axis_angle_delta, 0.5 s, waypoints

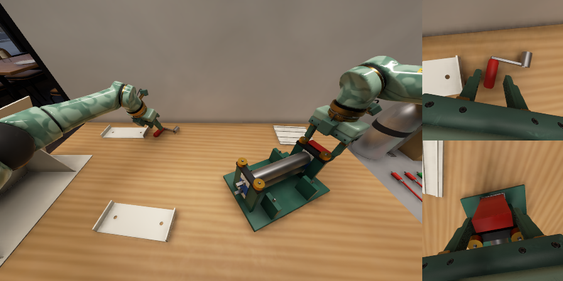R 514 -331 131, 1 0 -100, -91 -41 0, 74. L 727 267 53, 39 -15 -91, -34 -94 1, 42. Base. Head 1 42. Camera 199 1 448, 74 1 -67, 1 -100 0

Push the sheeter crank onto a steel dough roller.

right position: 0.0 0.0 4.1
left position: 0.0 0.0 0.0
base: 0.0 0.0 0.0
